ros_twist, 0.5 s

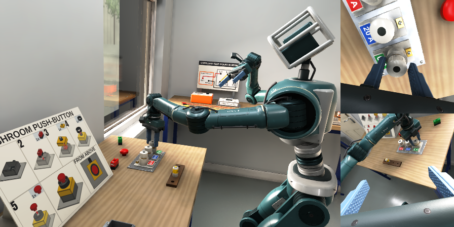R 350 -88 357, 39 73 -56, 71 -63 -32, 110. L 615 167 62, 0 0 -100, 95 -32 0, 42. Base. Camera 49 1149 506, 43 -87 -25, -89 -45 6

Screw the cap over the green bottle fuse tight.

right_twist: {linear: {x: 0.000, y: 0.000, z: 0.000}, angular: {x: 0.00, y: 0.00, z: 0.00}}
right_gripper: {position: 0.110}
left_twist: {linear: {x: 0.000, y: 0.001, z: -0.001}, angular: {x: 0.00, y: 0.00, z: -0.09}}
left_gripper: {position: 0.024}
cmd_vel: {linear: {x: 0.000, y: 0.000}, angular: {z: 0.000}}
